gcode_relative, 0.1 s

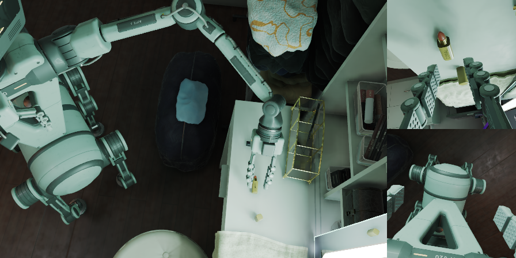R 333 11 331, 0 0 -100, 0 -100 0, 116. L 662 483 52, 49 -42 -76, 64 77 0, 36. Camera 770 177 1038, -33 22 -92, 55 84 1

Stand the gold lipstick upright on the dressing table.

T2 G91 G1 X-1.4 Y-0.3 Z-8.2
